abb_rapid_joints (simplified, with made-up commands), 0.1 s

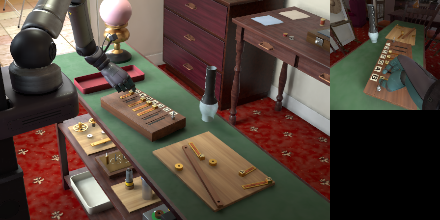R joints -47 68 2 87 116 -56 17, 507 256 72, 53 6 -84, 8 -100 -1, 8, tips 16 30 124, 16 62 125, 7 45 62, -10 42 56, -22 41 51. Torso joints 813. Base. Camera -311 -1161 940, 49 71 -51, 83 -56 2
MoveAbsJ [-47.0,68.1,2.0,87.0,115.6,-55.9,17.3], v10, fine, tool0;
g_MoveTo 8.1;
Set_thumb [15.8,30.5,123.9];
Set_index [16.1,62.1,125.1];
Set_middle [6.8,45.1,62.2];
Set_ring [-10.1,42.1,56.3];
Set_little [-21.7,41.5,51.2];
Set_torso [813.4];
Set_base [0.0,0.0,0.0];

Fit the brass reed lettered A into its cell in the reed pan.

MoveAbsJ [-41.1,61.5,1.7,93.9,116.7,-52.3,9.6], v300, fine, tool0;
g_MoveTo 9.0;
Set_thumb [15.8,30.2,123.9];
Set_index [16.1,63.7,125.1];
Set_middle [6.8,44.1,67.7];
Set_ring [-10.0,40.1,60.8];
Set_little [-21.7,40.5,54.7];
Set_base [-0.1,0.1,0.0];
